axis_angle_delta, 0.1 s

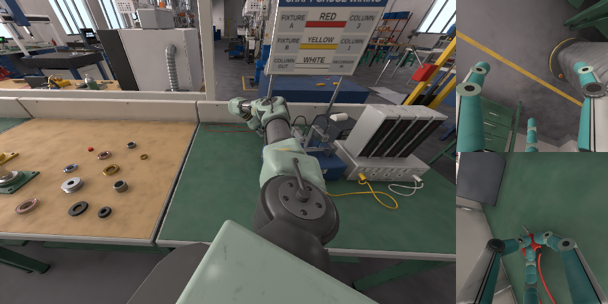R 228 -809 28, -67 -37 -64, 56 32 -77, 10, tips 0 -10 144, 13 5 146, -14 5 145. L 399 353 198, 0 0 -100, 0 -100 0, 142, tips 0 82 147, 71 -41 147, -71 -41 147. Base. Head -60 40. Camera 67 -75 490, 38 -66 -64, -87 -50 0

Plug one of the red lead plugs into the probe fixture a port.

right position: -0.1 0.0 1.2; gripper: 0.0; thumb: 0.0 0.2 -0.1; index: -0.9 -0.1 -0.4; middle: 0.8 -0.2 -0.3
left position: 0.0 0.0 0.0; rotation: -0.73 -0.68 -0.05 0.1
base: 0.0 0.0 0.0
